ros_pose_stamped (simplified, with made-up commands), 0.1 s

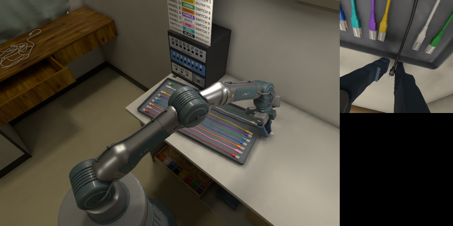R 757 -281 781, 4 -34 -94, 99 13 0, 19. Base. Camera 61 -424 1681, 40 50 -77, 70 -71 -9
pose: {position: {x: 0.7567, y: -0.2815, z: 0.7813}, orientation: {x: 0.650, y: 0.739, z: -0.115, w: 0.131}}
gripper: {position: 0.0185}
base: {forward: 0.0000, left: 0.0000, turn_left: 0.000}

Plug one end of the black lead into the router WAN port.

pose: {position: {x: 0.7561, y: -0.2805, z: 0.7808}, orientation: {x: 0.650, y: 0.738, z: -0.120, w: 0.136}}
base: {forward: 0.0002, left: 0.0000, turn_left: 0.000}
